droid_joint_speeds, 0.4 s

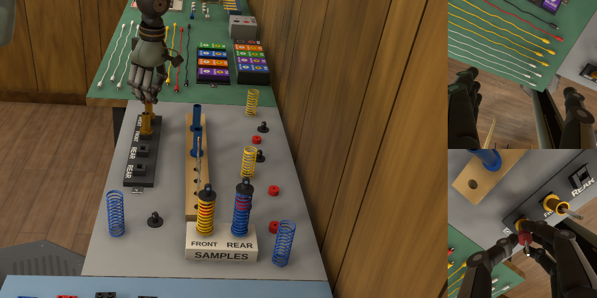R joints 109 13 -119 116 -61 8 -25, 404 -42 912, -4 -2 -100, -82 -57 5, 17, tips 0 -14 144, 23 8 144, 0 21 148, -23 7 144. L joints 140 49 -130 122 -74 26 -114, 446 276 1079, 0 0 -100, 0 -100 0, 126, tips 0 76 145, 23 -74 147, 0 -74 147, -23 -74 147. Torso joints 749. Base. Camera 153 -1054 1451, 35 76 -55, 93 -37 8

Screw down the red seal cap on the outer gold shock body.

[-0.20, 0.19, 0.22, 0.02, -0.19, -0.11, 2.09, 0.98, 0.000, -0.005, 0.003, 0.000, 0.001, 0.002, 0.000, -0.001, 0.000, 0.000, 0.001, 0.003, 0.00, 0.00, 0.00, 0.00, 0.00, 0.00, 0.00, 0.00, 0.000, 0.000, 0.000, 0.000, 0.000, 0.000, 0.000, 0.000, 0.000, 0.000, 0.000, 0.000, 0.001, 0.000, 0.000, 0.000]
